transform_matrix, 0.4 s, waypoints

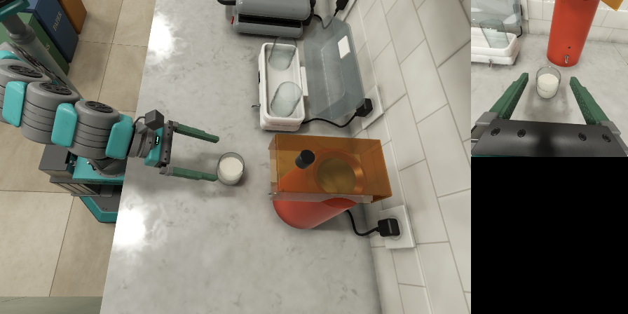R 475 -200 1043, 89 0 -45, 0 -100 0, 80. Camera 474 -408 1570, 9 37 -92, 99 1 10
matrix: 0.451 0.003 0.893 0.475 0.004 -1.000 0.001 -0.200 0.893 0.003 -0.451 1.043; gripper: 0.080

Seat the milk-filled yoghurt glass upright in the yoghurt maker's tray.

matrix: 0.440 0.003 0.898 0.483 0.002 -1.000 0.002 -0.199 0.898 0.001 -0.440 1.042
